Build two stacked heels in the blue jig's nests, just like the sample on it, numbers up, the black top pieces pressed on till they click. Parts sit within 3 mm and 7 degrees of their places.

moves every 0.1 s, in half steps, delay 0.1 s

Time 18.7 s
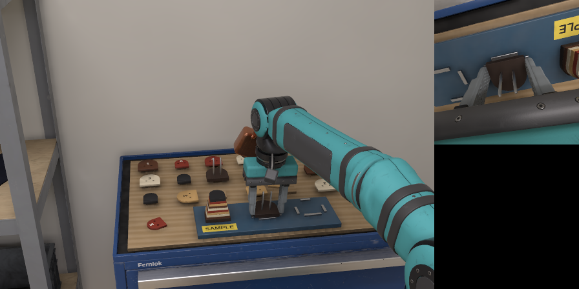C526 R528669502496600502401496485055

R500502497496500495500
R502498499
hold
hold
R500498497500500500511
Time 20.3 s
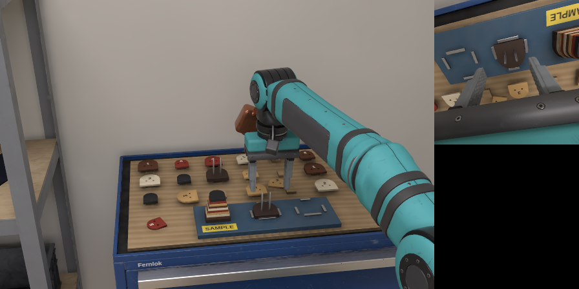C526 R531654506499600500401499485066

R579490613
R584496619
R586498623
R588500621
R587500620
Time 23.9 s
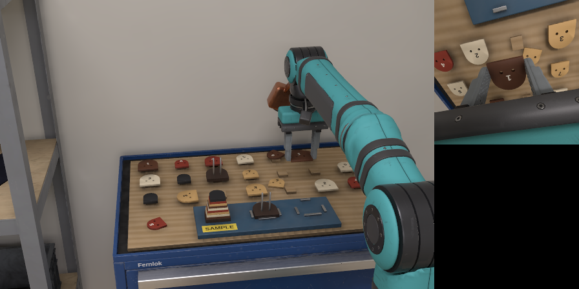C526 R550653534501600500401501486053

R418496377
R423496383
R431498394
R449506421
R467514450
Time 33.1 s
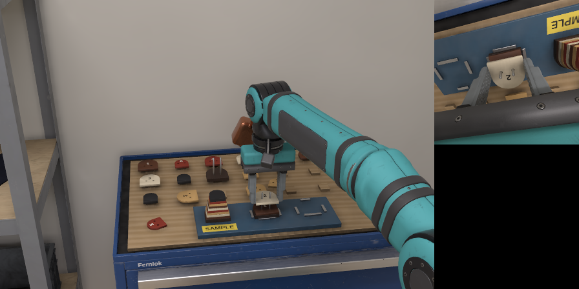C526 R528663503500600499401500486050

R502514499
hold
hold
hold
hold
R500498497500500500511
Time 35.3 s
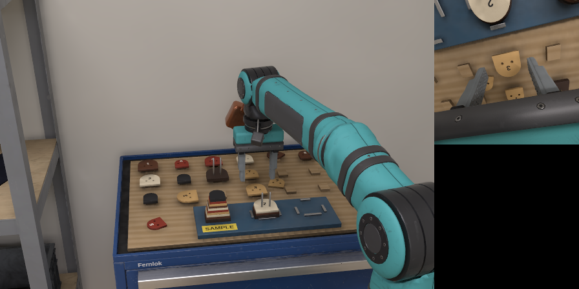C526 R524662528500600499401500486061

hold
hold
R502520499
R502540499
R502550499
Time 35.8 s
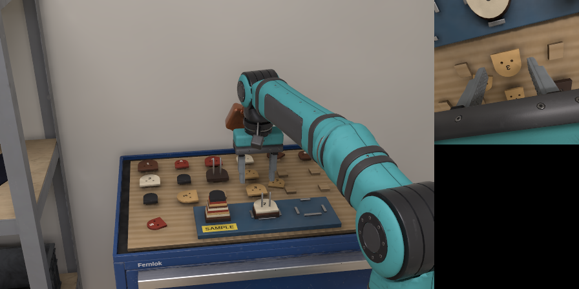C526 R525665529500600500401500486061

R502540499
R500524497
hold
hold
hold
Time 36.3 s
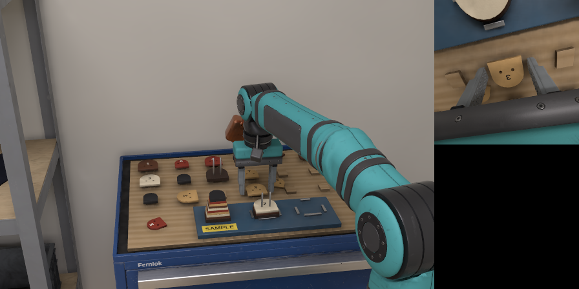C526 R524672529500600500401500486061

R503498498502502499460
R503498498502502499460
R500498497500500500460
R500498497500500500490
R500488497500500500490
R502472499500500500490
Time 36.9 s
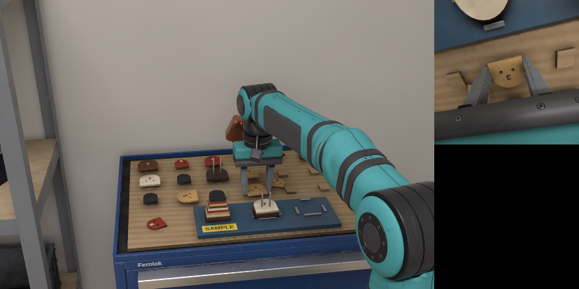C526 R524672529500600500401500486048

R502442493
R504410482
R507400455
R512414419
R516444391
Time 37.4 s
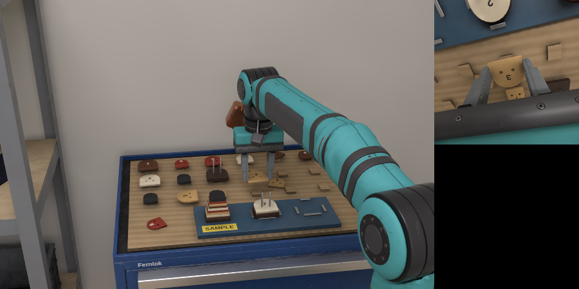C526 R525660527500600500401500486048

R519470378
R517492392
R513508423
R508514457
R503510480
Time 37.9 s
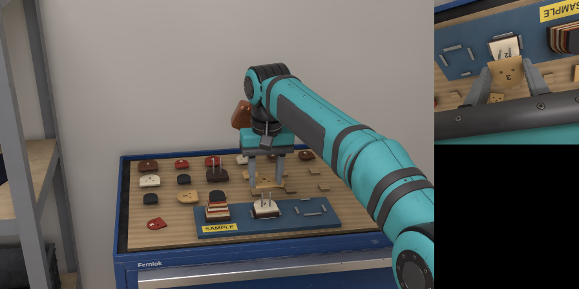C526 R528654504500600501401500486048

hold
hold
hold
R500500497
R502504499
R502508499
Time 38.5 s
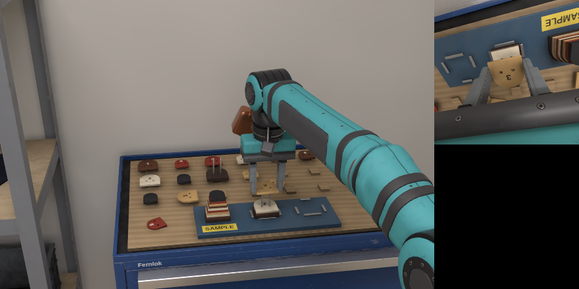C526 R528655503500600500401500486048

R502512499
R500516497
R502524496
R502536496
R502544499
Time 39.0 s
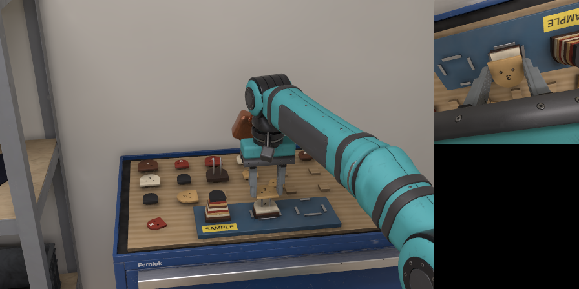C526 R528659503500600500401500486048

R500538497
R500526497
hold
hold
hold
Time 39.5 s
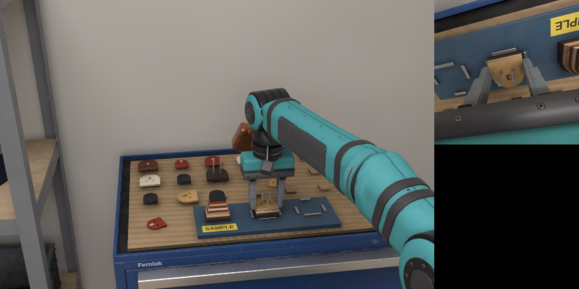C526 R528666503500600500401500486048

hold
R502498499500500500511
hold
hold
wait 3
R500488497
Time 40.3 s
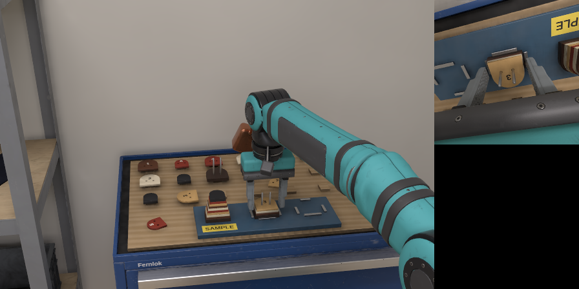C526 R528666503500600500401500486059

R499472498500498500500
R494448512500488500500
R482428536500474500500
R467428570500452500500
R453450600500432500500
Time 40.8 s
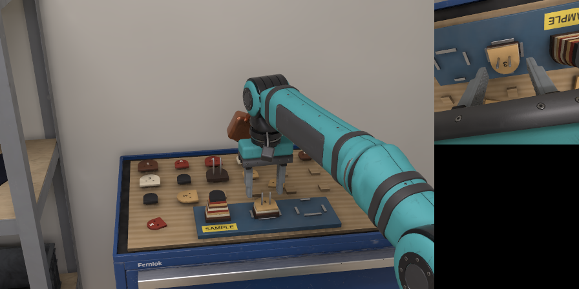C526 R527657506500600500403500477059

R442474623500416500500
R438490634500408500500
R436496638500406500500
R436498638501404502500
R436500638501404502500
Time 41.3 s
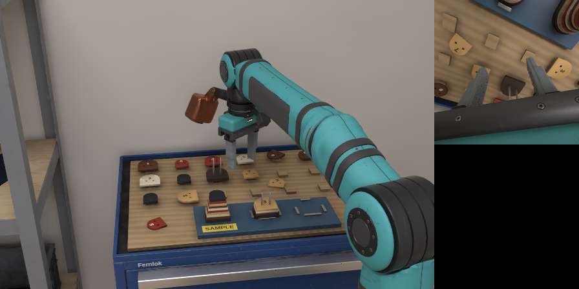C526 R514653533501600500435500424059

R436504638501404502500
R438520634500408500500
R442544626500414500500
R452556603500430500500
R465552571501450502500
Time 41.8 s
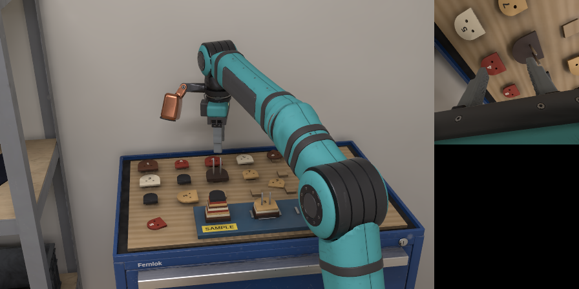C526 R500657562500600500497500400059

R481532539501472502500
R494514515
R500504503500496500500
hold
hold
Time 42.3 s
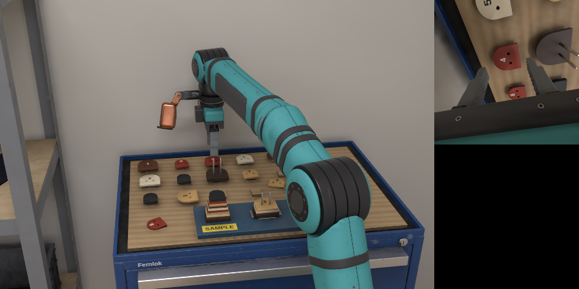C526 R497663569500600500514500401059

hold
R502518499
R502540499
R502548499
R500540497
R500522497
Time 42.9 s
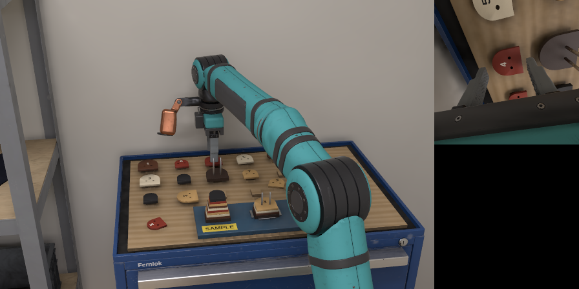C526 R497669569500600500514500401059

R502508496503500500460
R503500498503500500460
R502498499500500500460
R500496497500500500490
R500494497500500500490
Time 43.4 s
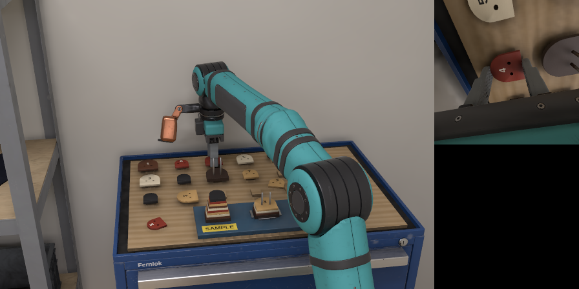C526 R497672569500600501514501401046

R500480497500500500490
R502460496
R502426496
R506402491
R514404472
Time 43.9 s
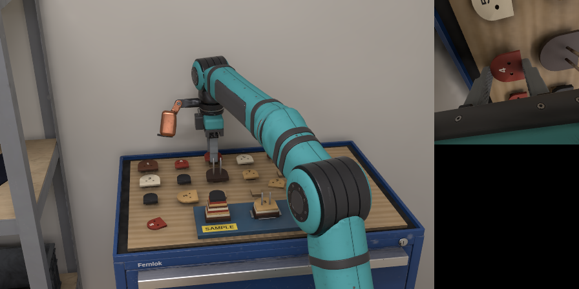C526 R497667569500600500514500401046

R526428448
R543458413
R555478387
R564490368
R566494361
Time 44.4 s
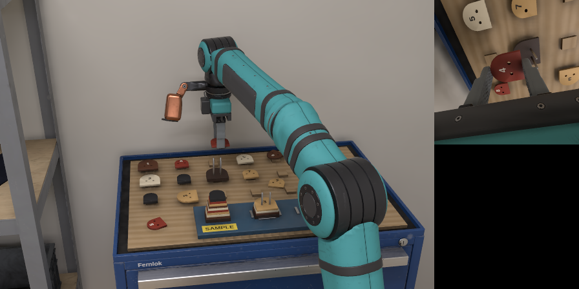C526 R503653557500600500514500401046

R566498361
R567498363
R567498363
R567498363
R562498369
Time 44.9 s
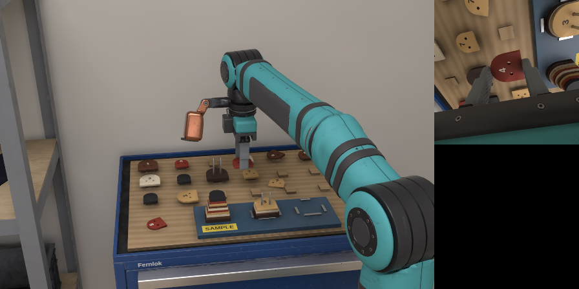C526 R517653528500600500514500401046

R557498383
R543506413
R527512445
R512512473
hold
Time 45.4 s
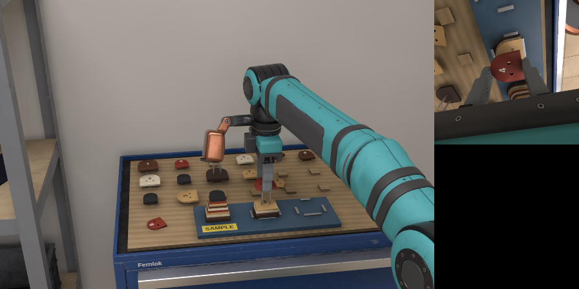C526 R528654506500600500514500401046

hold
hold
hold
R500502497
R500506497501502502500
R500510497
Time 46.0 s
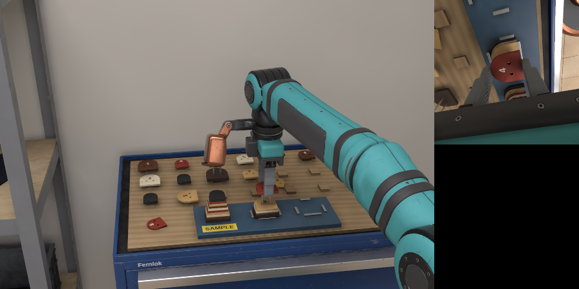C526 R528656505500600500514500401046

R500510497
R500514497
R500520497
R500530497
R500536497
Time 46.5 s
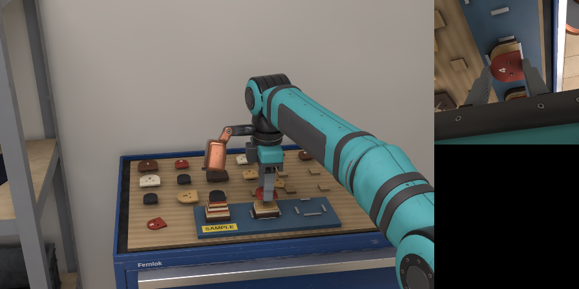C526 R528659505499600500513500401046

R500532497
R502520499
R502510499
hold
hold
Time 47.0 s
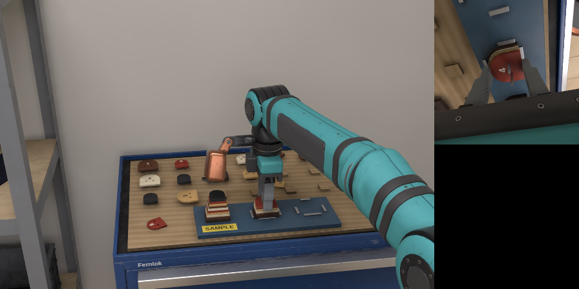C526 R528665505499600500513500401046

R500498497
hold
hold
R500498497500500500512
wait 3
R500488497
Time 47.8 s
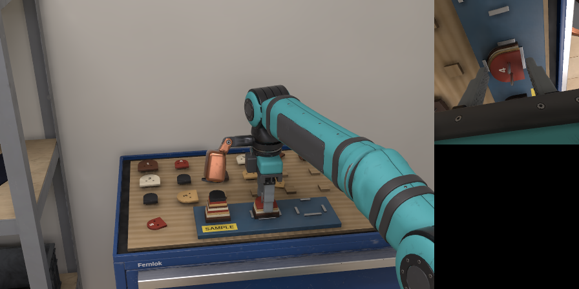C526 R528665505500600500513500401058

R500472497
R507452502500504500500
R518434514500512500500
R540438533500530500500
R567456557500550500500
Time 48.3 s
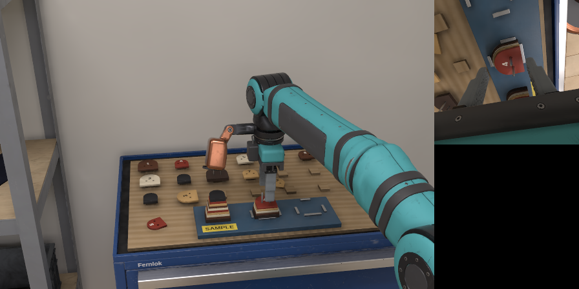C526 R529657506500600500509500400058

R591478579500568500497
R605492594502580499500
R611498599502586499500
R614498600502586499500
R615498601502586499500
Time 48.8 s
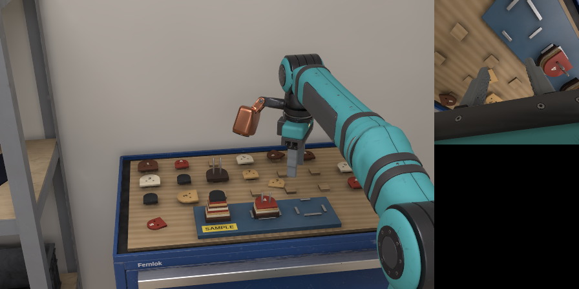C526 R549653524499600500458500409055

R617498603500586497500
R615498601500588497500
R615498601502588499500
R609510596502584499500
R600532587502576499500
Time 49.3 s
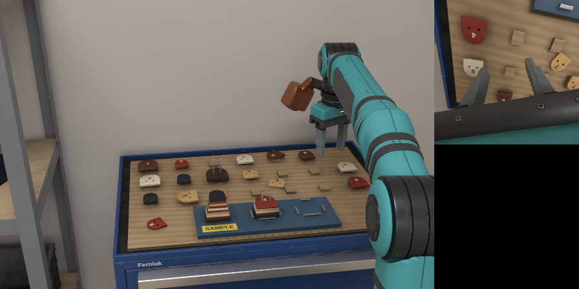C526 R573653546499600500412499453055

R579550569500558497500
R549556543500538497500
R526544521502520499500
hold
hold
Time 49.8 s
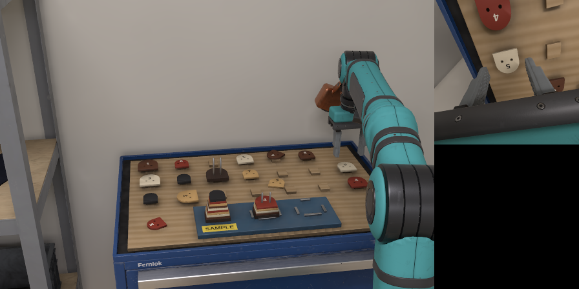C526 R586662558500600500401500486055

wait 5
R499498498
hold
hold
hold
R500520497
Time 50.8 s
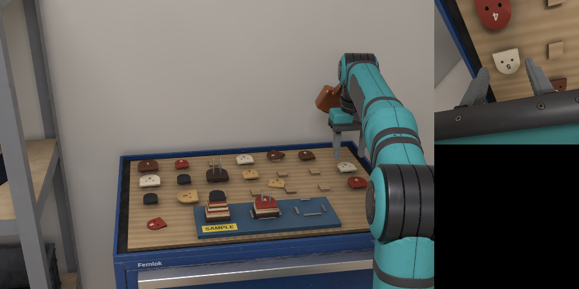C526 R586663558500600501401500486055

R499542498
R499550498
R500542497499500498500
R500524497
R500510497500500500460
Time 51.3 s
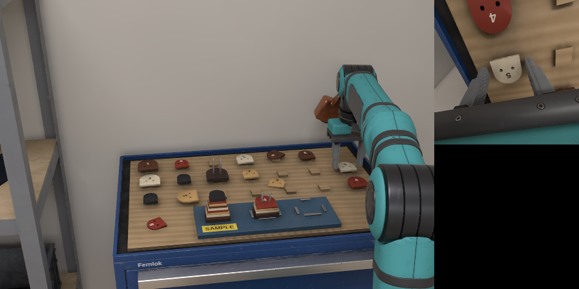C526 R586671558500600500401500486055

R500502497500500500460
R500498497500500500460
R500496497500500500490
R502494499500500500490
R500482497500500500490
R496462495
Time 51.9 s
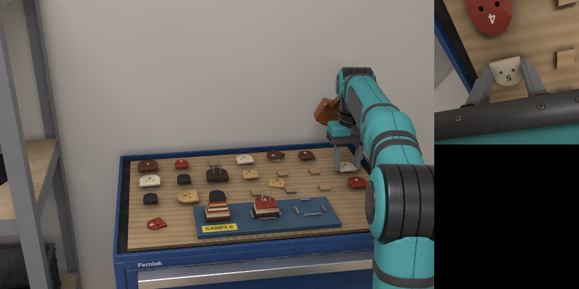C526 R585672558500600500401500486043

R483430480
R464406462
R439406438
R418424417
R404454405
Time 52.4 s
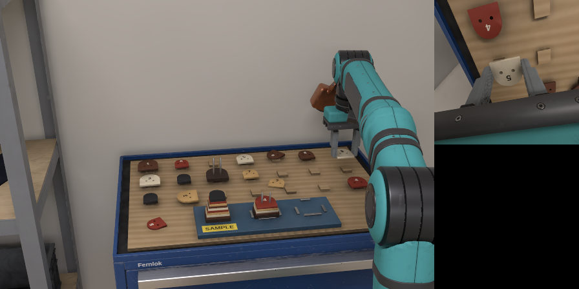C526 R580658553501600500401501486043

R399476398
R398492397
R397498395
R397498395
R397498395
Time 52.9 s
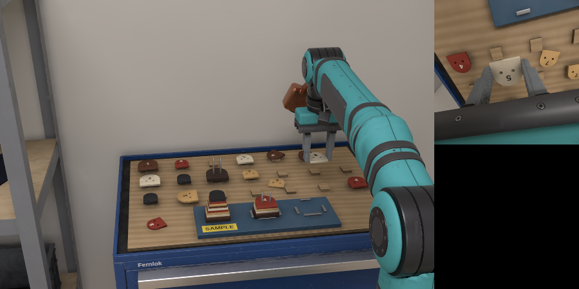C526 R559653533501600500401501486043

R398498397
R399498398
R404498405
R415500413
R438508437
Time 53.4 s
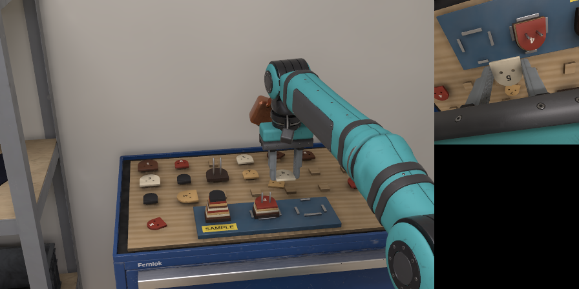C526 R537653511501600500401501486043

R462514459
R483514480
hold
R498500497
hold
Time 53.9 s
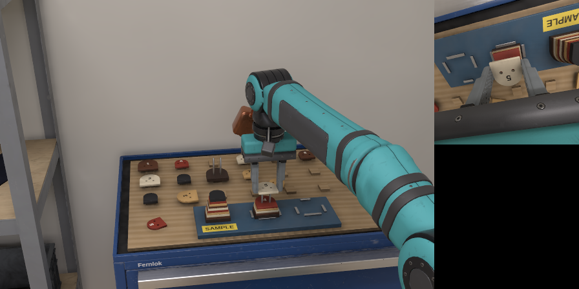C526 R529655503500600500401500486043

hold
hold
R500500497
R500504497
R502508499
R502510499
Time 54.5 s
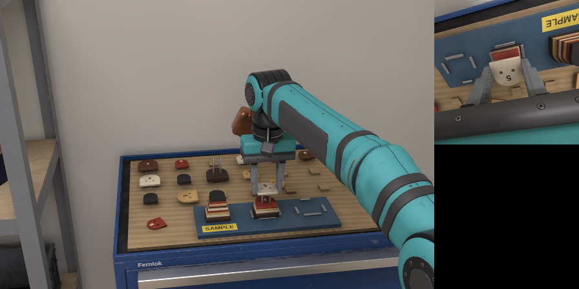C526 R528656503500600500401500486043

R502514499
R500518497
R500524497
R500528497503498500500
R500524497
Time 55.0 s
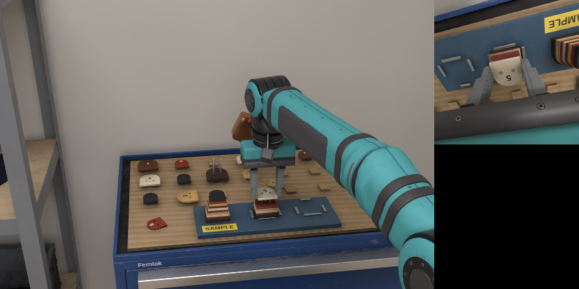C526 R528660503500600500401500486043

R502516496
R500508497500500500500
hold
hold
hold
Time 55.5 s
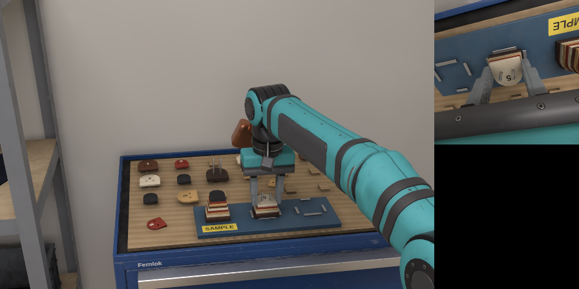C526 R528663503500600500401500485043

R502498499500500500511
hold
hold
hold
R500494497
R500480497
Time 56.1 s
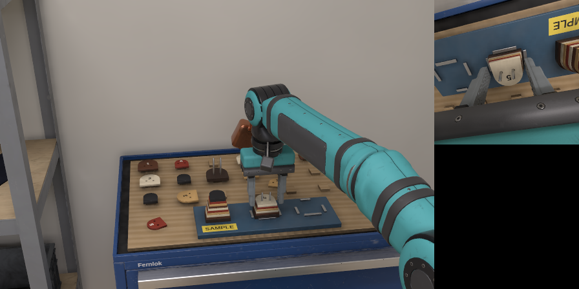C526 R528664503501600500401501485054

R502464499500498500500
R505446514500486500500
R508440534500468500500
R511452569500438500500
R514474599500412500493
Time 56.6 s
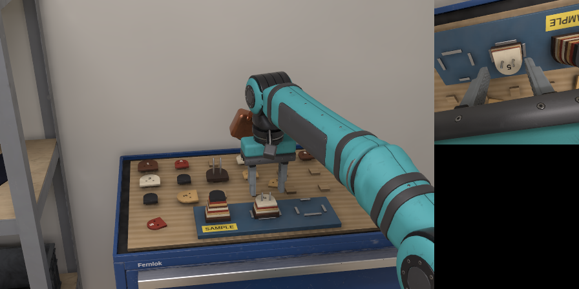C526 R529656505500600500402501478054

R519490623500392500500
R521496632500382500500
R523498635500380500500
R523498635500378500500
R524498636500378500500
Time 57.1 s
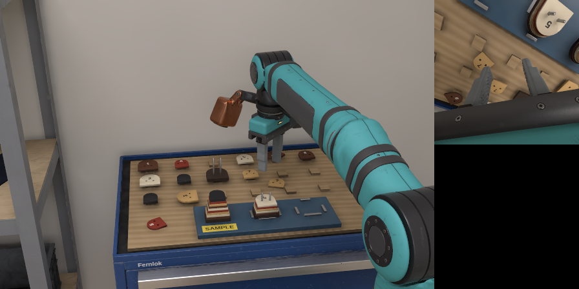C526 R532653530500600500444500417047

R523498638500378500500
R522502636500378500500
R520508634500380500500
R522530626500386500500
R519552616502396499500
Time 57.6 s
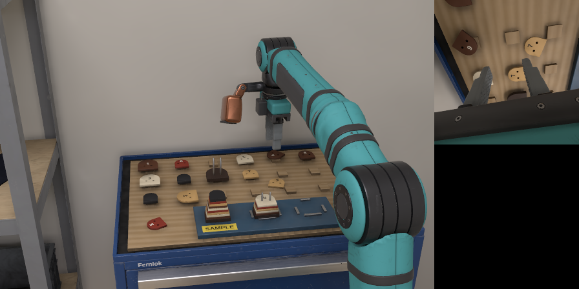C526 R537653560500600500531500405047

R516556585502422499500
R509542553502450499500
R505520524501476502500
hold
R503500500500498500500
